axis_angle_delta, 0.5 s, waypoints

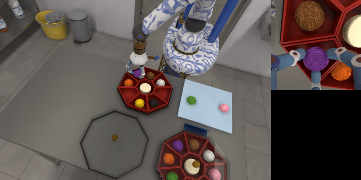R 345 -220 45, 6 5 -100, 96 -29 4, 42, tips 0 -29 147, 25 14 146, -25 14 146. Base. Camera 937 -99 757, -55 -11 -83, -30 95 7

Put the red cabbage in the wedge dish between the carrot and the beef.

position: 0.0 0.1 -1.2; rotation: -0.42 -0.91 0.04 0.6; gripper: 4.1; thumb: 0.0 -0.1 0.0; index: 0.0 0.0 -0.1; middle: 0.0 0.1 0.0
base: 0.0 0.0 0.0
